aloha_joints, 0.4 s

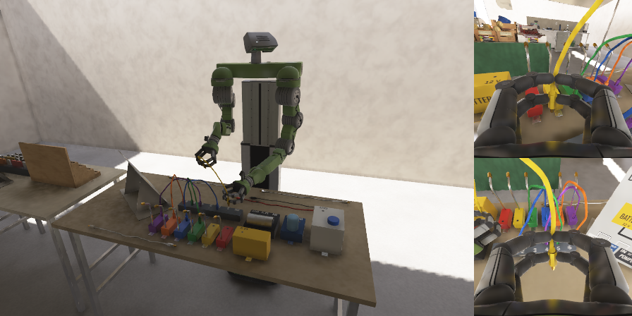R joints -11 -68 63 114 0 -67 126, 446 -196 247, 80 -12 -58, -11 -99 6, 0, tips 19 -8 129, 18 6 130, -18 11 129, -18 -13 130. L joints -21 -25 41 66 -14 2 106, 600 -4 158, 93 -36 -11, -36 -93 5, 0, tips 18 9 130, 18 -6 130, -18 -12 130, -18 12 129. Torso joints 779. Base. Camera 1653 407 827, -88 -29 -38, -31 95 -3
[-0.367, -0.436, 0.716, 1.158, -0.243, 0.033, 1.843, 0.00, 0.018, 0.009, 0.130, 0.018, -0.006, 0.130, -0.018, -0.012, 0.130, -0.018, 0.012, 0.129, -0.191, -1.179, 1.095, 1.982, -0.004, -1.177, 2.204, 0.00, 0.019, -0.008, 0.129, 0.018, 0.006, 0.130, -0.018, 0.011, 0.129, -0.018, -0.013, 0.130, 0.779, 0.000, 0.000, 0.000]

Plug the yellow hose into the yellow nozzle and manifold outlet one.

[-0.339, -0.294, 0.673, 0.888, -0.487, 0.338, 1.871, 0.00, 0.019, -0.009, 0.116, 0.018, 0.020, 0.108, -0.018, 0.015, 0.109, -0.018, -0.015, 0.109, -0.189, -1.177, 1.095, 1.980, -0.003, -1.176, 2.202, 0.00, 0.019, 0.009, 0.116, 0.018, -0.020, 0.108, -0.018, -0.016, 0.110, -0.018, 0.014, 0.109, 0.779, 0.000, 0.000, 0.000]
